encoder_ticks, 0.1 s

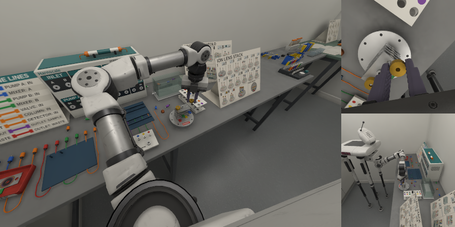R joints -24 112 82 101 67 93 -51, 659 -245 138, 0 0 -100, -47 -88 0, 24. Torso joints 612. Base. Camera 248 -21 505, 67 -18 -71, -26 -96 0
1778,3318,2986,3195,2814,3104,1469,24,612,0,0,2048

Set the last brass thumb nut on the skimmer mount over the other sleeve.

1750,3323,2987,3206,2809,3099,1428,0,612,0,0,2048
